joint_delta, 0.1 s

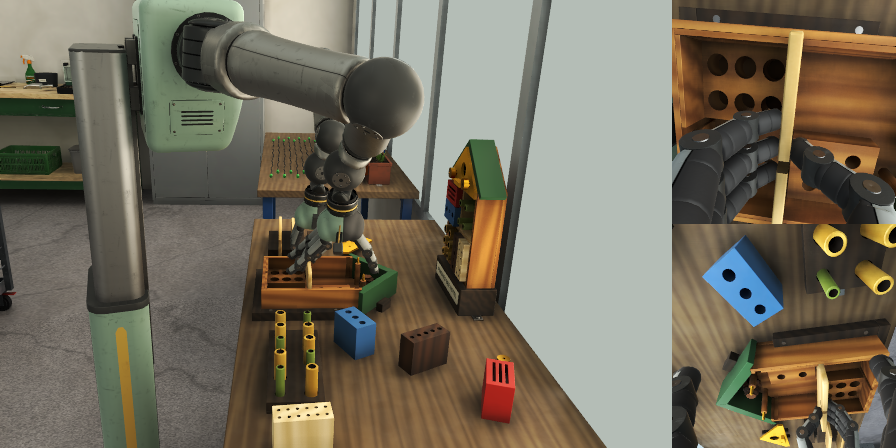R joints 85 69 -117 141 -51 -23 -11, 313 -197 182, 10 30 -95, -94 33 1, 126, tips 0 -75 145, 23 95 135, 0 74 147, -23 95 135. L joints 84 6 -120 110 -70 -11 -2, 327 39 106, -7 13 -99, 96 -25 -10, 3, tips 0 12 144, 23 -9 146, 0 -9 146, -23 -9 147. Torso joints 902. Base. Camera -92 -1209 659, 34 88 -33, 94 -35 4

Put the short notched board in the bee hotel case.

R500501500500500500499500t500500500i500504496m500500500r500504496 L493498496492504496495497t500479489i500511495m500512495r500512495 B500500500
